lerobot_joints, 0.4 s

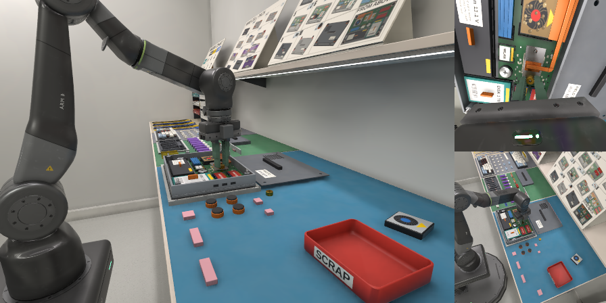R joints -20 23 88 0 69 94, 497 90 48, 0 0 -100, 96 28 0, 16. Torso joints 257. Base. Camera 322 -582 256, 27 93 -24, 96 -29 -3
{"j1.pos": -20.1, "j2.pos": 23.3, "j3.pos": 88.1, "j4.pos": -0.2, "j5.pos": 68.5, "j6.pos": 94.1, "grip.pos": 15, "t1.pos": 256.5, "forward.pos": 0.0, "left.pos": 0.0, "turn_left.pos": 0.0}

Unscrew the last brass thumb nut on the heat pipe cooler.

{"j1.pos": -20.0, "j2.pos": 23.3, "j3.pos": 88.0, "j4.pos": -0.2, "j5.pos": 68.8, "j6.pos": 38.0, "grip.pos": 8, "t1.pos": 256.6, "forward.pos": -0.1, "left.pos": 0.0, "turn_left.pos": 0.0}
